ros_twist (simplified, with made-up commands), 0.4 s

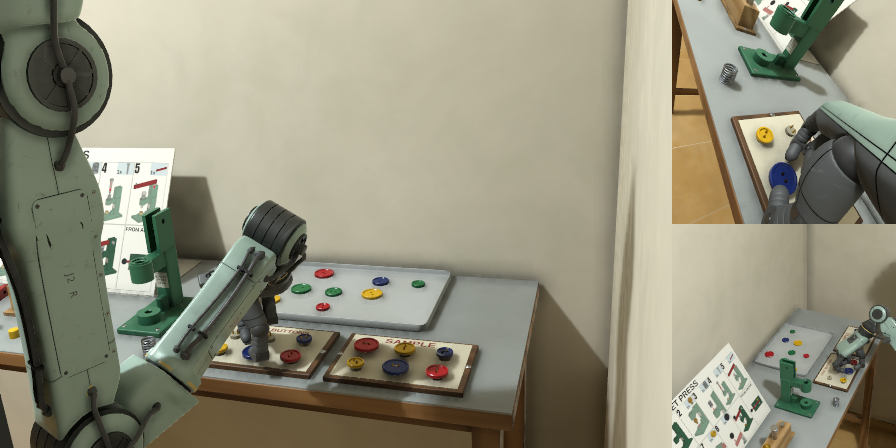R 398 99 22, -2 1 -100, 49 87 -1, 21, tips 22 28 129, 23 83 131, 8 53 80, -13 50 70. Base. Camera -280 -696 568, 71 63 -32, 64 -76 -7

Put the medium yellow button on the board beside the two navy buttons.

twist: {linear: {x: 0.076, y: 0.060, z: 0.037}, angular: {x: 0.07, y: 0.15, z: -0.27}}
gripper: {position: 0.025}
thumb: {thumb_x: 0.000, thumb_y: -0.002, thumb_z: 0.000}
index: {index_x: -0.001, index_y: 0.003, index_z: 0.000}
middle: {middle_x: 0.000, middle_y: -0.002, middle_z: 0.022}
ring: {ring_x: 0.000, ring_y: -0.005, ring_z: 0.022}
cmd_vel: {linear: {x: 0.000, y: 0.000}, angular: {z: 0.000}}
